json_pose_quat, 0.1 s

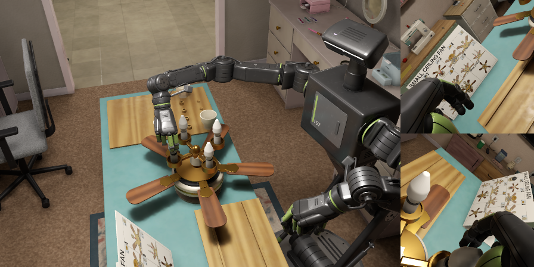R 579 -226 273, 0 -1 -100, 20 98 -1, 30, tips 15 24 125, 23 69 125, 7 68 126, -10 40 66, -21 39 59. L 433 346 368, 0 -1 -100, -82 57 0, 48, tips 15 -15 124, 24 -78 125, 6 -79 126, -9 -40 66, -22 -39 60. Base. Camera 916 843 1220, -30 -72 -63, -91 41 -4
{"right": {"position": [0.579, -0.226, 0.273], "rotation": [0.001, -0.102, -0.995, 0.004], "gripper": 0.030, "thumb": [0.015, 0.024, 0.125], "index": [0.023, 0.069, 0.125], "middle": [0.007, 0.068, 0.126], "ring": [-0.010, 0.040, 0.066], "little": [-0.021, 0.039, 0.059]}, "left": {"position": [0.433, 0.346, 0.368], "rotation": [0.001, 0.464, -0.886, 0.003], "gripper": 0.048, "thumb": [0.015, -0.015, 0.124], "index": [0.024, -0.078, 0.125], "middle": [0.006, -0.079, 0.126], "ring": [-0.009, -0.040, 0.066], "little": [-0.022, -0.039, 0.060]}, "base": [0.000, 0.000, 0.000]}

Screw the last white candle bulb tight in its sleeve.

{"right": {"position": [0.579, -0.225, 0.274], "rotation": [0.001, -0.105, -0.994, 0.003], "gripper": 0.027, "thumb": [0.015, 0.022, 0.124], "index": [0.023, 0.065, 0.126], "middle": [0.007, 0.066, 0.125], "ring": [-0.010, 0.040, 0.065], "little": [-0.021, 0.039, 0.060]}, "left": {"gripper": 0.049, "thumb": [0.015, -0.014, 0.124], "little": [-0.021, -0.039, 0.059]}}
